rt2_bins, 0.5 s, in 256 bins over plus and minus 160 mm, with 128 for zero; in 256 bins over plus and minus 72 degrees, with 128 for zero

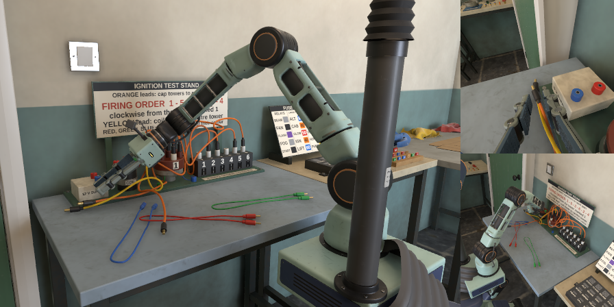R 572 385 66, 16 78 -60, 99 -11 11, 24. Base. Camera -398 655 387, 79 -57 -23, -58 -81 2

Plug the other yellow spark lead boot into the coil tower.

0 128 140 131 97 139 122 224 128 128 128
